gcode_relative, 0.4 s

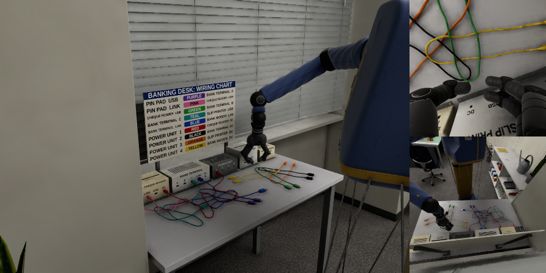R 642 -555 52, 7 -8 -99, 78 63 0, 25, tips 0 -25 158, 15 23 160, -15 23 160. Camera 117 1081 721, 44 -85 -29, -89 -45 -2

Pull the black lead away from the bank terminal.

G91 G1 X-1.8 Y3.1 Z-8.0 A0.6 B0.6 C-0.5 S21.6
M100 (thumb) 0.0 2.7 -0.6
M100 (index) 0.0 -2.6 -0.4
M100 (middle) 0.0 -2.6 0.0
